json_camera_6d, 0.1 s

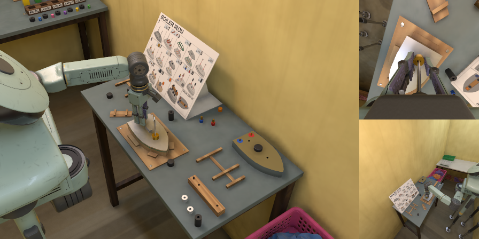R -144 -7 1446, 0 74 67, 47 -59 65, 25. Base. Camera 1023, 0 -75 -67
{"arm": {"position": [-0.144, -0.007, 1.446], "rotation": [-0.882, -0.320, 0.347, 0.472, -0.593, 0.653], "gripper": 0.025}, "base": [0.000, 0.000, 0.000]}

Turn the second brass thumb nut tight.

{"arm": {"position": [-0.144, -0.008, 1.445], "rotation": [-0.865, -0.340, 0.370, 0.502, -0.581, 0.640], "gripper": 0.021}, "base": [0.000, 0.000, 0.000]}
